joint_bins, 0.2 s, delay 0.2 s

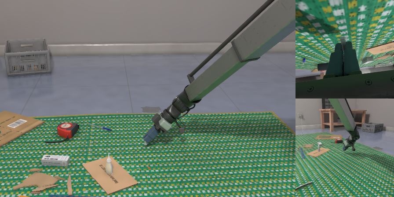R joints -22 47 323 326 60 -46 -110, 823 465 49, 1 67 -74, -100 1 0, 7. Camera -558 672 806, 92 -14 -38, -14 -99 2

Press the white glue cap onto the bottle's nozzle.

121 132 123 123 119 114 122 12
